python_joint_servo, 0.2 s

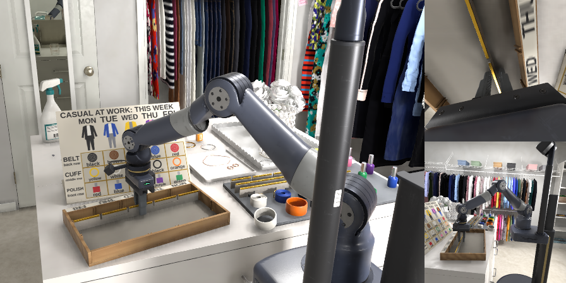R joints -36 62 54 0 65 -63, 543 348 938, -1 -1 -100, 99 15 -1, 20. Torso joints 580. Base. Camera -624 626 1592, 86 -37 -34, -39 -92 3
arm.servo_j([-0.624, 1.075, 0.945, -0.003, 1.130, -1.100])
arm.gripper.move(0.020)
torso.move(0.580)
base.move(0.000, 0.000, 0.000)

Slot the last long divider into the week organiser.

arm.servo_j([-0.624, 1.051, 0.938, -0.003, 1.160, -1.100])
